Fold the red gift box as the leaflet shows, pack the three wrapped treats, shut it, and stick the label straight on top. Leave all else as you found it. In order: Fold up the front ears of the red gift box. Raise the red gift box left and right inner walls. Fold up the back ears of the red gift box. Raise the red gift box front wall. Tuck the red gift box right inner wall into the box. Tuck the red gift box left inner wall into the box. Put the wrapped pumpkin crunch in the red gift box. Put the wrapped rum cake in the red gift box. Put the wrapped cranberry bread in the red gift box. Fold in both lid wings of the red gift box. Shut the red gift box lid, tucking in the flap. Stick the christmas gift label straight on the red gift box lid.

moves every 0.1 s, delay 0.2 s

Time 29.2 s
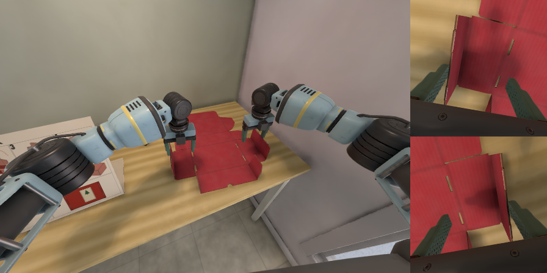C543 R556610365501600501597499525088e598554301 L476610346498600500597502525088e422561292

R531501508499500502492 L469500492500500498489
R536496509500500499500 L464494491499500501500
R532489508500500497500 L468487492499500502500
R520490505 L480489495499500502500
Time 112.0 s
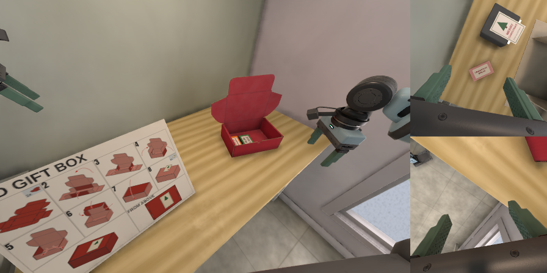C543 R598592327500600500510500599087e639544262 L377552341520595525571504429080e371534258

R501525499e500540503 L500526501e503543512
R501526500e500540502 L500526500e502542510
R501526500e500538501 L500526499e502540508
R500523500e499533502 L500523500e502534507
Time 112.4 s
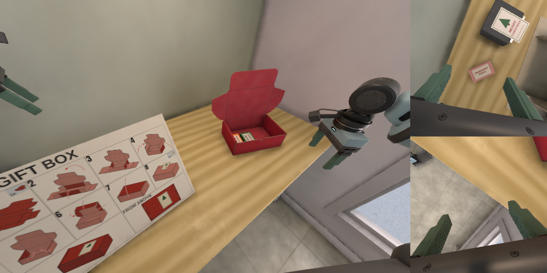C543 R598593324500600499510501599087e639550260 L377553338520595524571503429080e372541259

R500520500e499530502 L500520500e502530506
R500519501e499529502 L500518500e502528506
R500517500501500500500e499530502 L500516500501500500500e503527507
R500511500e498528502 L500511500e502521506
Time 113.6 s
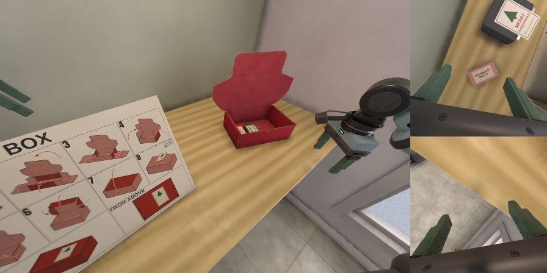C543 R599591320500600500510500599087e638558258 L378550334520595525571504429080e373546260

Le492486489
Le494488492
Le495489492
Le495487492
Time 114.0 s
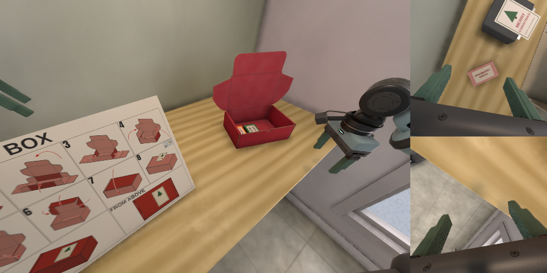C543 R599591320500600500510500599087e638558258 L378550334520595525571504429080e371540256

Le495486491
Re500501500 Le496486492
Re500502500 Le497486492
Le498487494
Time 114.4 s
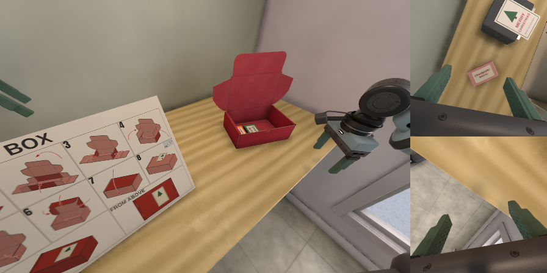C543 R599591320500600500510500599087e638558258 L378551334520595525571504429080e369535252

L500500500e498487493
Le499487495
L501500500e499486493
Le500486495
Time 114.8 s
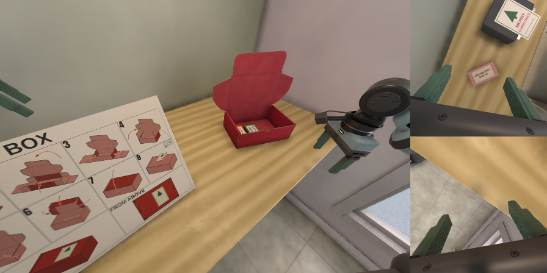C543 R599591320500600500510500599087e638558258 L378551334520595525571504429080e368529250

Le500487495
Le501488496
Le501487495
Le502486496
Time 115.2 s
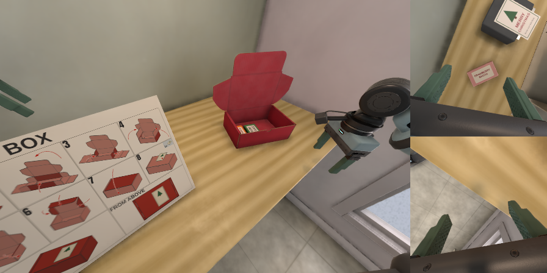C543 R599591320500600500510500599087e638558258 L378550334520595525571504429080e368523247

Le503484497
Le503486497
L500500500
hold
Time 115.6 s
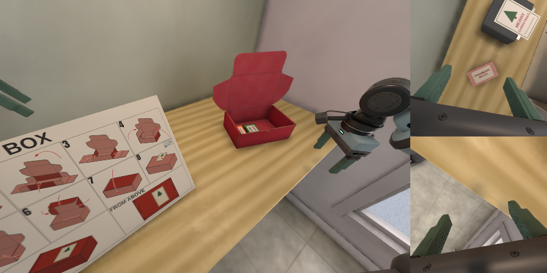C543 R599591320500600500510500599087e638558258 L378550334520595525571504429080e369517246

hold
hold
L501515496501511500500
L502530492502522499500
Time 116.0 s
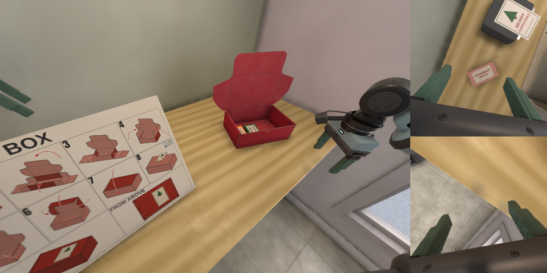C543 R599591320500600500510500599087e638558258 L378550334520595525571504429080e369517245

R500500500 L497537485502526500500
L492537480502525501500
L490537478500524502500
L490539480499524503500
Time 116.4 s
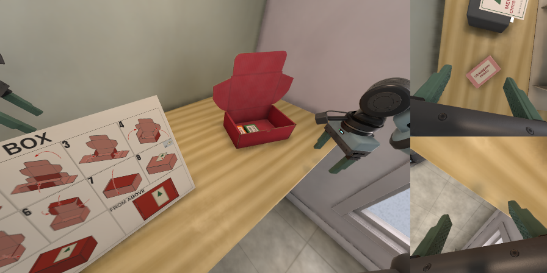C543 R599591320500600500510500599087e638558257 L377565328527594520543506410080e365525241

L492541487497524504500
L495541495496524504500
L501539506496524504500
L505535513496522504500
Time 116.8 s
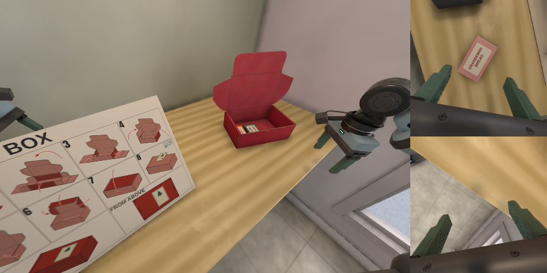C543 R599591320500600500510500599087e638558258 L373582322528596506508504400080e364532242

L505522511497514503500
L502507505499505502500
hold
L500499499501500500500
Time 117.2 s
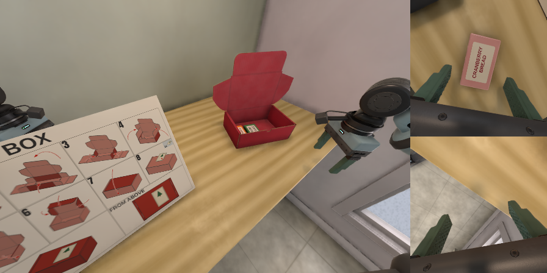C543 R599591320500600500510500599087e638558257 L375591326524597496486499401080e368534251

hold
hold
hold
hold
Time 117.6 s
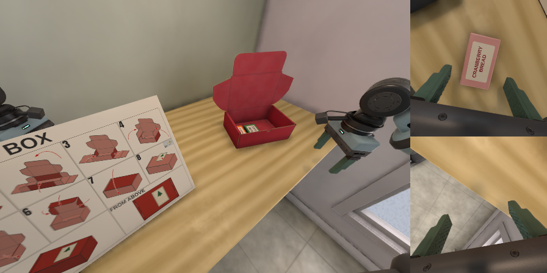C543 R599591320500600500510500599087e638558257 L375591326524597497486500401080e368534251

L507512499e500500499
L514523497
L511528497
L505526499
L501520500
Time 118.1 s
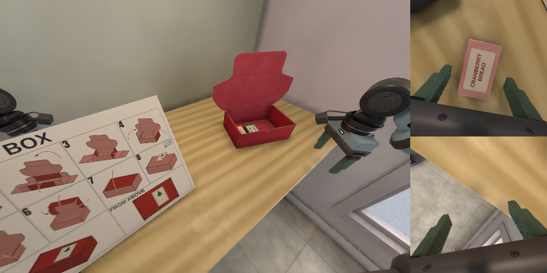C543 R599591320500600500510500599087e638558258 L379599325524597497486500401080e368536251

L500512500
L500505500
hold
hold
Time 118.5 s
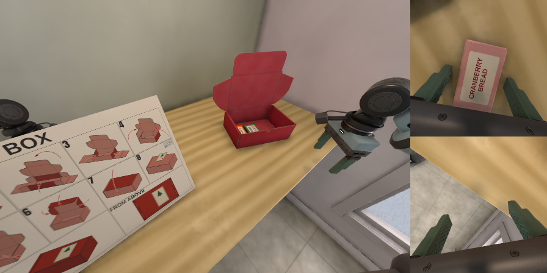C543 R599591320500600500510500599087e638558258 L379605325524597497486500401080e368538251

hold
L500500500500500500497
hold
L500500500500500500497
L500500500500500500497
hold
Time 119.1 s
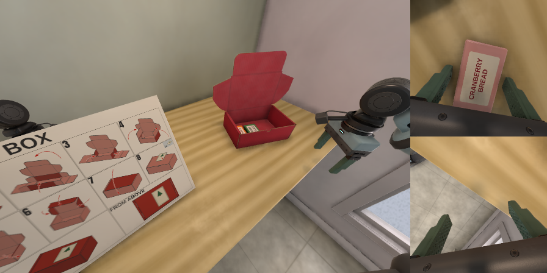C543 R599591320500600500510500599087e638558258 L379605325524597497486500401077e368538251

L500500500500500500497
hold
L500500500500500500497
hold
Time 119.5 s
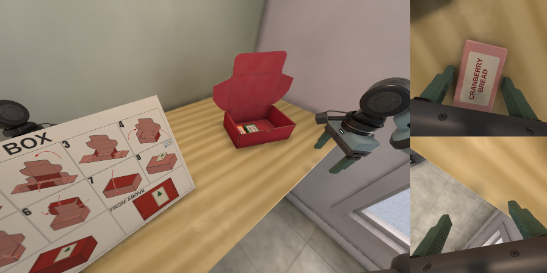C543 R599591320500600500510500599087e638558258 L379605325524597497486500401071e368538251

L500500500500500500497
hold
L500500500500500500497
hold
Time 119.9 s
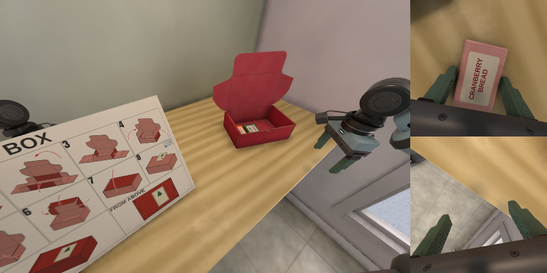C543 R599591320500600500510500599087e638558258 L379605325524597497486500401065e368538251

L500500500500500500497
hold
L500500500500500500497
hold
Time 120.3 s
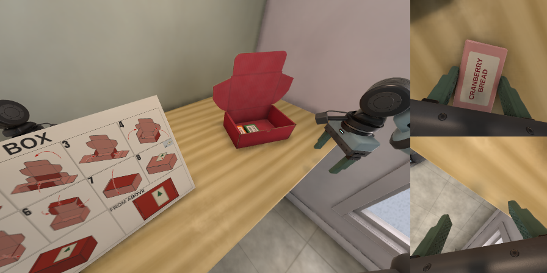C543 R599591320500600500510500599087e638558258 L379605325524597497486500401058e368538251

L500500500500500500497
hold
L500500500500500500497
R488495503 L500498500500500500497
R466486507e487497525 L500495500500500500497
R449480511e480486537 L500487500500500500497
R445477511e477479539 L499477500
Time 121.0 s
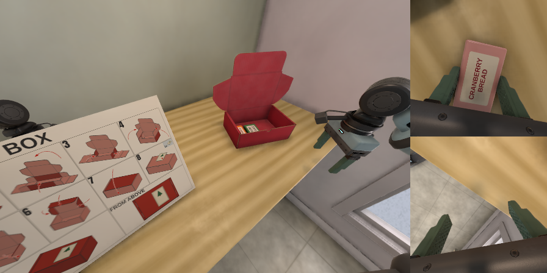C543 R595590321500600500510500599087e635558263 L379604325524597497486500401056e367538251

R445477511e474474538 L500466498500500500497
R445477511e473469535 L501457494
R445477511500500501500e469465533 L501452492e498481491
R446477511e465469531 L500452491e499480493
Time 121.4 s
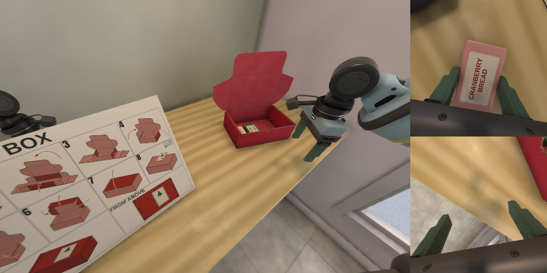C543 R572580326501600500510500599087e624547279 L379593324524597497486500401056e367533249

R446477512e462469528 L501452492
R445478512e457474528 L501453491
R445478511499500500500e455474523 L501453491e500493497
R445478511e452474520 L501452491e503485498
